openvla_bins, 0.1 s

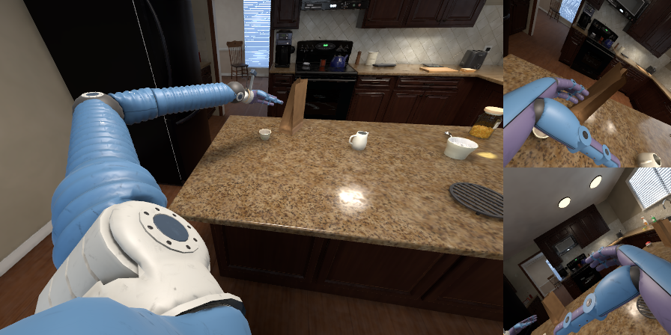R 540 -86 314, -55 -43 72, 80 -52 30, 116, tips 15 -27 139, 23 111 142, 6 111 142, -11 112 137. L 122 -318 997, 95 21 22, 12 40 -91, 116, tips 15 27 139, 23 -111 142, 6 -111 142, -11 -112 137. Head 54 34. Camera 549, -2 -82 -58

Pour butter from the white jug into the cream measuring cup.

128 128 128 128 128 128 255 128 128 128 128 128 128 128 128 128 128 128 128 141 139 139 127 127 131 255 128 128 128 128 128 128 128 128 128 128 128 128 128 128
